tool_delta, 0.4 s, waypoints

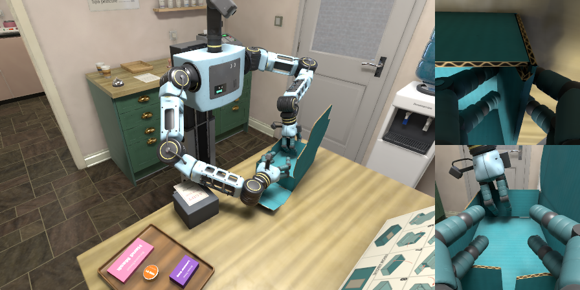R 236 567 745, 59 3 80, 81 -1 -59, 43, tips 18 -30 131, 19 29 131, -19 30 131, -19 -29 131. L 342 628 915, 24 96 -11, 59 -5 81, 16, tips 19 16 130, 19 -16 129, -19 -15 130, -19 16 130. Base. Camera 663, -1 55 83, 100 1 0

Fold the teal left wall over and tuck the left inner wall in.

R495500500500501501501t500500500i500501500m500500500r500499500 L477499502503463499484t500498500i500503499m500501500r500496498 B500500500
